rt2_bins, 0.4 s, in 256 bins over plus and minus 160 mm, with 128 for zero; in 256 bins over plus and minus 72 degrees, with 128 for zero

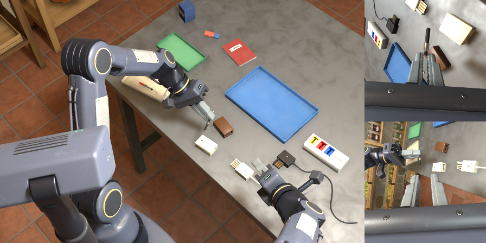R 441 20 1033, 26 86 -44, 30 -51 -81, 17. L 484 274 928, 28 -63 -73, -43 59 -68, 7. Camera -40 -347 2158, 31 45 -84, 79 -62 -4

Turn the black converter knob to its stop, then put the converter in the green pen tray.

0 134 133 119 127 141 127 215 124 95 134 117 135 153 255
